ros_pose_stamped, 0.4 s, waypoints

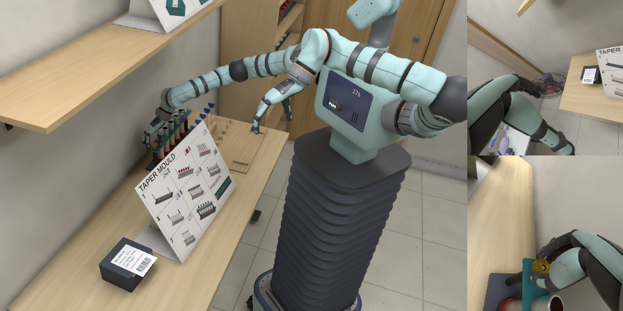R 531 -477 128, 0 1 -100, 100 8 0, 19, tips 14 24 104, 20 55 104, 5 57 104. L 439 114 552, 0 0 -100, -100 0 0, 81, tips 13 10 103, 18 -89 104, 3 -90 105. Base. Camera 949 743 1067, -43 -67 -61, -86 51 5
right_pose: {position: {x: 0.5312, y: -0.4774, z: 0.1278}, orientation: {x: -0.678, y: -0.735, z: -0.002, w: 0.004}}
right_gripper: {position: 0.0194}
right_thumb: {thumb_x: 0.0139, thumb_y: 0.0237, thumb_z: 0.1037}
right_index: {index_x: 0.0204, index_y: 0.0546, index_z: 0.1042}
right_middle: {middle_x: 0.0047, middle_y: 0.0569, middle_z: 0.1041}
left_pose: {position: {x: 0.4389, y: 0.1135, z: 0.5515}, orientation: {x: -0.708, y: 0.707, z: 0.002, w: 0.000}}
left_gripper: {position: 0.0806}
left_thumb: {thumb_x: 0.0127, thumb_y: 0.0103, thumb_z: 0.1033}
left_index: {index_x: 0.0178, index_y: -0.0890, index_z: 0.1043}
left_middle: {middle_x: 0.0034, middle_y: -0.0895, middle_z: 0.1052}
base: {forward: 0.0000, left: 0.0000, turn_left: 0.000}

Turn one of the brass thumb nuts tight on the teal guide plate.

right_pose: {position: {x: 0.5338, y: -0.4783, z: 0.1283}, orientation: {x: -0.906, y: -0.423, z: 0.001, w: 0.000}}
right_gripper: {position: 0.0044}
right_thumb: {thumb_x: 0.0146, thumb_y: 0.0479, thumb_z: 0.0945}
right_index: {index_x: 0.0186, index_y: 0.0444, index_z: 0.1011}
right_middle: {middle_x: 0.0046, middle_y: 0.0455, middle_z: 0.1000}
left_pose: {position: {x: 0.4397, y: 0.1137, z: 0.5512}, orientation: {x: -0.708, y: 0.707, z: 0.002, w: 0.000}}
